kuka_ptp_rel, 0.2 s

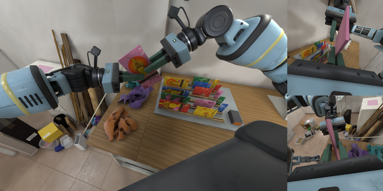R joints 106 61 -60 115 118 -59 -27, 479 -148 312, 17 82 -55, 98 -20 0, 23. L joints 118 22 -99 90 9 34 -101, 484 -123 279, -20 -98 -5, -98 20 0, 3. Torso joints 403. Base. Camera 190 -27 508, 64 -23 -73, -34 -94 0

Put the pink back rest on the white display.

R: GRIP(26.1)
L: GRIP(0.2)
